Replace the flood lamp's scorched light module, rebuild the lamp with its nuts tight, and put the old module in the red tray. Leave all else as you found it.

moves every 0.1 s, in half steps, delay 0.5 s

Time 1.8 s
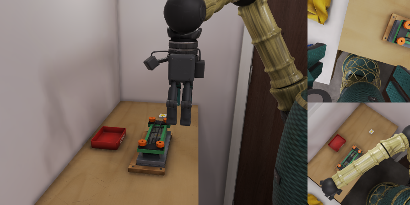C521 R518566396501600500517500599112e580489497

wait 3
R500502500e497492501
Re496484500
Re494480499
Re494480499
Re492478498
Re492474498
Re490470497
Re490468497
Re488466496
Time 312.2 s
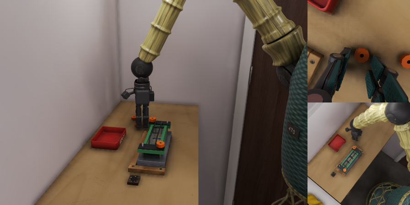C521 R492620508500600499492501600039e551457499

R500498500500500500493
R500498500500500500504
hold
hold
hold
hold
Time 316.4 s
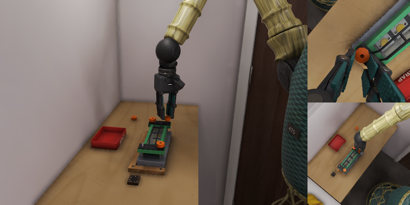C521 R515600482500600500406500467024e579448523

hold
hold
hold
hold
R509500500498550499509
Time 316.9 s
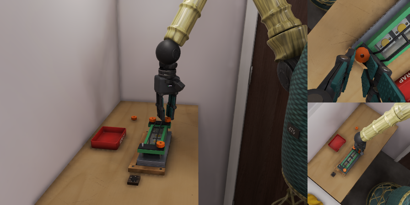C521 R515600482500600500406500467024e579448523

R518500501498600499500
R522500496501618498500
R523500492501620498500
R520500488499620497500
R517500484499620497500
R515500481499618497500
R511500479499616497500
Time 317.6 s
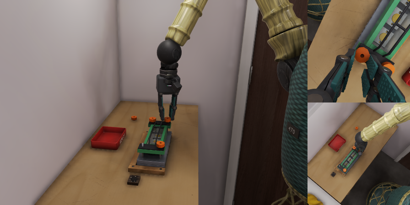C521 R517600482500600499400500503024e580445515

R506500476499618497500
R503500477499612497500
R501500482498578499500
R500500491498532499510
R501500503498466499508
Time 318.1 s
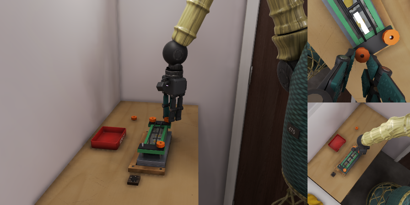C521 R522600479499600500469500595024e581437480

R501500514498408499500
R498500521500384500500
R495500522500380500500
R491500516500380500500
R488498514502382501500
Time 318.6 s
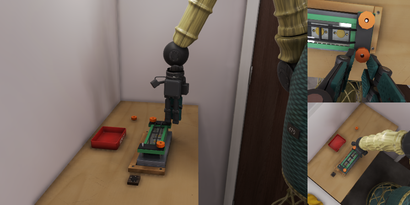C521 R522600475500600500533500594033e580437468

R484500512501382503500
R482500508500382500500
R481500506500380500500
R481500501502388501500
R488500498502422501500
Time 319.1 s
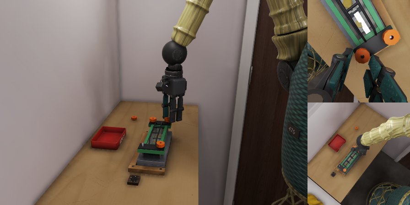C521 R521600480500600499433501574032e580439496

R495498497500468500491
R506498497500534500500
R517500498500590500500
R521500495500616500497
R520500493500620500500
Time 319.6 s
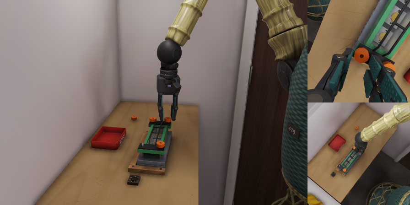C521 R517600482500600500401500486032e579447519

R519500490498622499500
R517500486499620497500
R514500483499620497500
R511500479501620498500
R505500478501620498500
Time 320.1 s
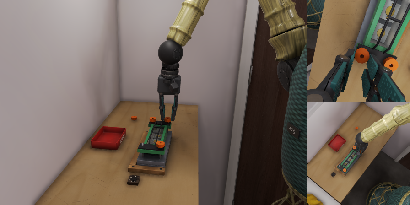C521 R519600482500600499406500535025e580441503

R502500479499610497500
R500500484498578499500
R500500491498532499508
R503500504498464499500
R502500513500408500500
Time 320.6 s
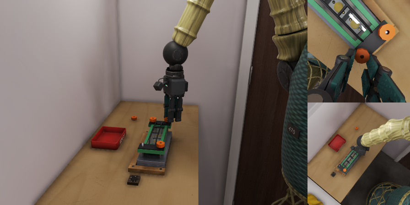C521 R522600478500600499480500598024e580437480

R499500520500384500500
R496500520500382500500
R491498516500382500500
R488498514502380501500
R483500514502380501500
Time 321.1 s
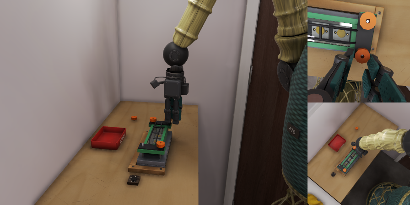C521 R522600476500600500516500599032e580437474

R482500508502382501500
R480500503500382500500e493534603
R481500501500390500500e491538597
R487500500502422501500e492530570
R494500499502468501491e497512530
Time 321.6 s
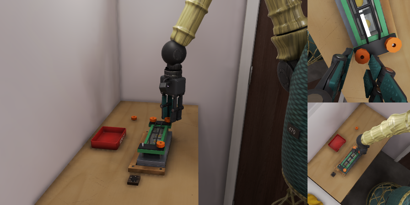C521 R520600481500600500418500557032e580441502

R506498497500534500500
R518498496498590499500
R521498495499616502500
R520498493500622500497
R518498487498622499500
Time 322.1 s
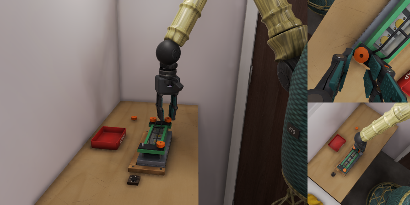C521 R516601482500600500403500474032e578448522

R515498485498620499500
R512498482499620497500
R509498480499618497500
R505498478499618497500
R502498479498612499500
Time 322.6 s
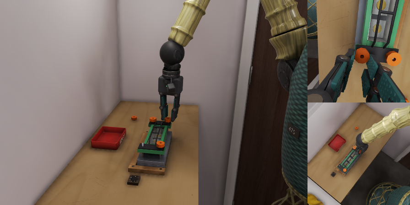C521 R520601482500600500411500545024e580441503

R500498484500578500500
R500498491500540500500
R501498494
R502498496498502499500
hold
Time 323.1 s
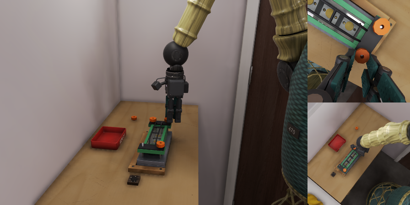C521 R522601477500600499502501600024e580437475

hold
R504498505500448500508
R504496514500398500500
R500496521500378500500
R495498522500380500500
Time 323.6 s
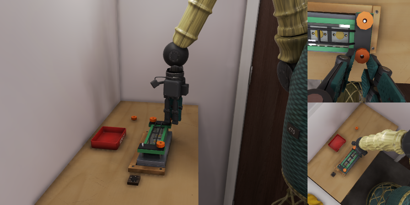C521 R522601475500600500541501591024e580438465

R489500517500380500500
R486500513502380501500
R484500512502382501500
R484500509502382501500
R482500504502382501500e492534604
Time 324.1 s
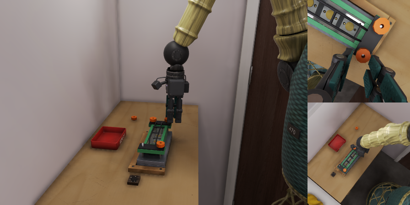C521 R522600478500600499483501599032e581437480

R479500500502388501500e489538596
R485498499500422500500e493530569
R495500497500470500491e498514529
R508498498500534500500
R519498499500590500500
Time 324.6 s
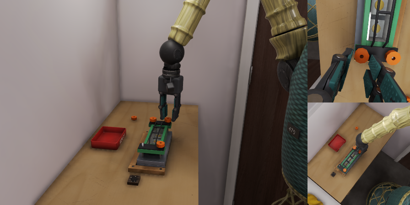C521 R519600482500600500404500528032e580442509

R521498495500616500497
R521498491498620499500
R518498487498620499500
R517498484499620497500
R512498482499620497500
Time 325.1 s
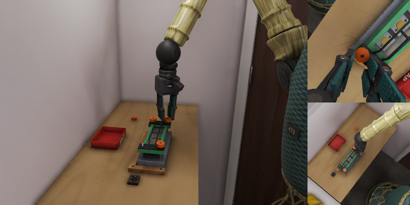C521 R516600482500600499402500482025e579447521

R509498480501618498500
R505498478500618500500
R502498479498610499500
R500498484498578499500
R500498491498532499508
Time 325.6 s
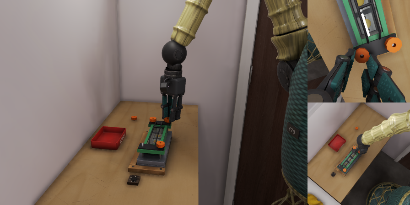C521 R521600480500600499440501580024e581439492

R503498504500464500500
R502498513500408500500
R499500520500384500500
R495500522500380500500
R491500518502380501500
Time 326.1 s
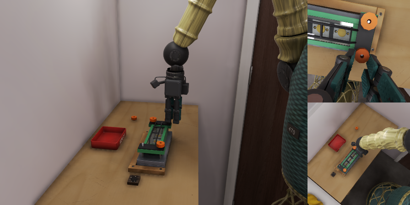C521 R522600476500600500534501594024e580438467

R488498514502382501500
R485498510502384501500
R482500508502382501500
R479500505502382501500
R479500500500388500500
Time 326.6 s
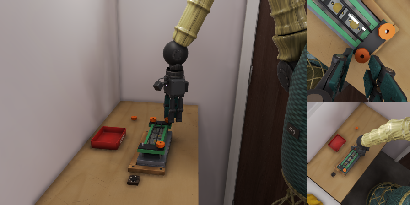C521 R522600479500600499462501592032e581438486

R487500500500422500500
R496500500500468500491
R508498498500534500500
R518498496500590500500
R522498493500616500497
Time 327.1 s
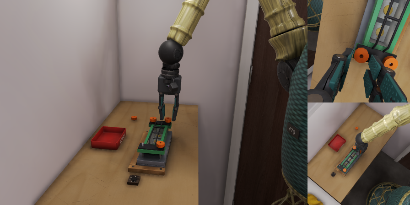C521 R518600482500600500400500506032e580445515

R521498491500622500500
R518498487499620497500
R516498483499620497500
R512498482498620499500
R509498480500618500500
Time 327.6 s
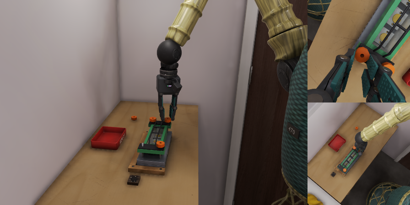C521 R517600482500600499400500502024e580445516

R505500478501618498500
R501500478499610497500
R500500484498576499500
R500500491498532499508
R504500502500466500500
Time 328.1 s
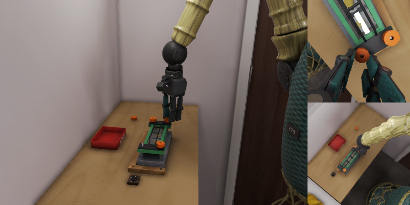C521 R522600479500600499459501591024e581438487

R505498512500408500500
R500498521500384500500
R495500522500380500500
R489500517500380500500
R486500513500382500500
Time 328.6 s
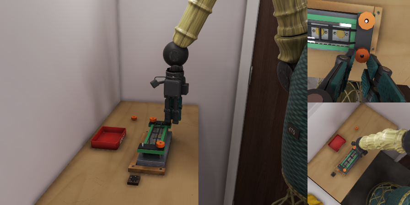C521 R522600476500600500537500593024e580438467

R484500512502382501500
R483500511502382501500
R480498503502382501500e491534602
R479500500502390501500e489538596
R487500500500422500500e491530568
